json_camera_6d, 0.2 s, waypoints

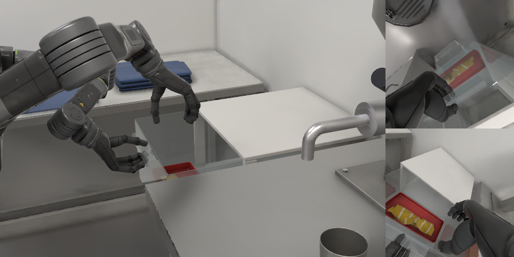R -50 -28 1163, -5 92 39, 94 -8 32, 63, tips 15 8 124, 21 85 125, 4 86 125, -12 86 122, -28 88 109. L -134 60 1260, 94 -7 33, 7 -92 -39, 14, tips 15 -26 124, 20 -57 126, 4 -53 125, -12 -59 121, -27 -61 109. Base. Camera 749, -3 -91 -41
{"right": {"position": [-0.050, -0.028, 1.163], "rotation": [-0.327, -0.381, 0.865, 0.944, -0.084, 0.320], "gripper": 0.063, "thumb": [0.015, 0.008, 0.124], "index": [0.021, 0.085, 0.125], "middle": [0.004, 0.086, 0.125], "ring": [-0.012, 0.086, 0.122], "little": [-0.028, 0.088, 0.109]}, "left": {"position": [-0.134, 0.060, 1.260], "rotation": [-0.330, -0.385, 0.862, 0.067, -0.920, -0.386], "gripper": 0.014, "thumb": [0.015, -0.026, 0.124], "index": [0.020, -0.057, 0.126], "middle": [0.004, -0.053, 0.125], "ring": [-0.012, -0.059, 0.121], "little": [-0.027, -0.061, 0.109]}, "base": [0.000, 0.000, 0.000]}

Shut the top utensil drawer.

{"right": {"position": [-0.041, -0.027, 1.108], "rotation": [-0.329, -0.379, 0.865, 0.943, -0.081, 0.323], "gripper": 0.063, "thumb": [0.015, 0.008, 0.124], "index": [0.021, 0.085, 0.125], "middle": [0.004, 0.086, 0.125], "ring": [-0.012, 0.086, 0.121], "little": [-0.028, 0.088, 0.109]}, "left": {"position": [-0.088, 0.053, 1.273], "rotation": [-0.330, -0.384, 0.862, 0.069, -0.921, -0.383], "gripper": 0.000, "thumb": [0.016, -0.037, 0.121], "index": [0.020, -0.049, 0.124], "middle": [0.004, -0.052, 0.124], "ring": [-0.012, -0.059, 0.121], "little": [-0.027, -0.061, 0.109]}, "base": [0.000, 0.000, 0.000]}
